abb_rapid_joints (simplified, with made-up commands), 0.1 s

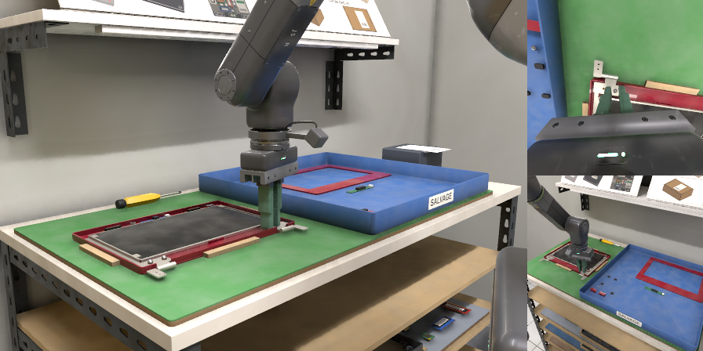R joints 17 50 90 0 40 169, 512 -204 827, 0 0 -100, 9 100 0, 13. Torso joints 462. Base. Camera 179 532 1064, 42 -89 -20, -91 -42 0
MoveAbsJ [16.7,49.8,90.0,-0.2,40.3,168.8], v10, fine, tool0;
g_MoveTo 12.7;
Set_torso [461.7];
Set_base [0.0,0.0,0.0];

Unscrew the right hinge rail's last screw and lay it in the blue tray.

MoveAbsJ [16.6,49.8,89.8,-0.2,40.4,168.8], v10, fine, tool0;
g_MoveTo 0.0;
Set_base [0.0,-0.1,0.0];
